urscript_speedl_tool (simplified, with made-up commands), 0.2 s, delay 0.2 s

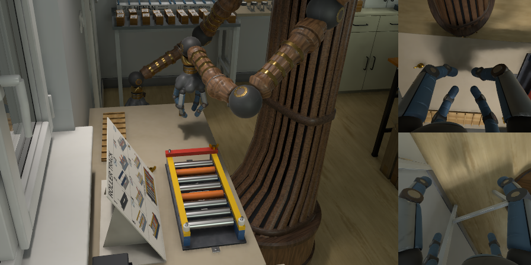R -295 1194 2042, 0 100 0, 55 0 -84, 195, tips 0 -110 179, 109 0 179, 0 109 179, -109 0 179. L -12 858 1613, 0 100 0, 87 0 -50, 52, tips 0 36 179, 36 0 179, 0 -35 179, -35 -1 179. Base. Camera 1753, 2 51 86, 100 -3 0

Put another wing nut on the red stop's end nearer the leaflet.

right: speedl(in_tool([0.000, -0.001, 0.002, 0.00, 0.00, 0.00]), a=5)
right: rq_move(0)
right: set_thumb([0.000, 0.000, 0.000])
right: set_index([0.000, 0.000, 0.000])
right: set_middle([0.000, 0.000, 0.000])
right: set_ring([0.000, 0.000, 0.000])
left: speedl(in_tool([0.172, -0.144, 0.049, -0.01, 0.00, -0.24]), a=5)
left: rq_move(188)
left: set_thumb([0.000, 0.000, 0.000])
left: set_index([0.000, 0.000, 0.000])
left: set_middle([0.000, 0.000, 0.000])
left: set_ring([0.000, 0.000, 0.000])
set_base([0.000, 0.000, 0.00])
